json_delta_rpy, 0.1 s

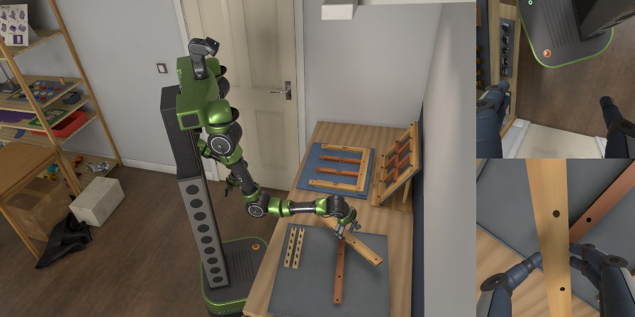R 552 -379 865, 0 -1 -100, -92 -39 0, 35, tips 0 -26 145, 12 26 146, -12 25 146. L 90 215 684, 7 -3 -100, -92 39 -7, 126, tips 0 75 145, 12 -74 147, -12 -74 147. Base. Camera 76 -1433 2205, 3 80 -60, 98 -13 -13

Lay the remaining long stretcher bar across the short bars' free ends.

{"right": {"position": {"x": -5.6, "y": 27.5, "z": 0.0}, "rotation": {"roll": 0.0, "pitch": 0.0, "yaw": 6.6}, "grip": 0.16}}
